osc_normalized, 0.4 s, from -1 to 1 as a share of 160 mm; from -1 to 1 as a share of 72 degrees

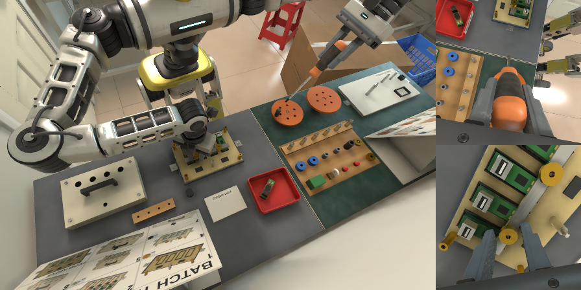R 329 -108 843, 0 0 -100, 77 64 0, 31. L 350 271 1086, -4 -49 -87, -100 8 0, 29. Base. Camera 607 -212 1451, -40 26 -88, 48 88 5

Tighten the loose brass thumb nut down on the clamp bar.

[-0.001, -0.002, -0.001, -0.002, 0.001, 0.706, 0.43, 0.000, 0.000, 0.000, 0.000, 0.000, 0.000, 0.98, 0.000, 0.000, 0.000]
